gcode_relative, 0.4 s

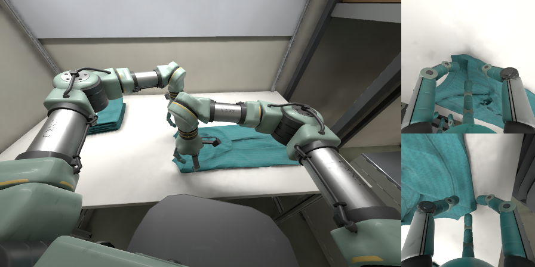R 391 108 62, 0 -1 -100, -91 41 0, 40, tips 0 -28 147, 24 13 147, -24 14 147. L 589 211 67, -1 0 -100, 99 -15 -1, 39, tips 0 28 147, 24 -14 147, -24 -14 147. Base. Camera 107 18 501, 70 13 -70, 19 -98 0

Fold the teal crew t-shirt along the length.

T1 G91 G1 X-3.4 Y22.4 Z-1.8 A0.2 B0.4 C-0.5 S39.8
T2 G91 G1 X2.1 Y1.3 Z-1.0 A0.1 B-0.2 C-1.0 S39.2
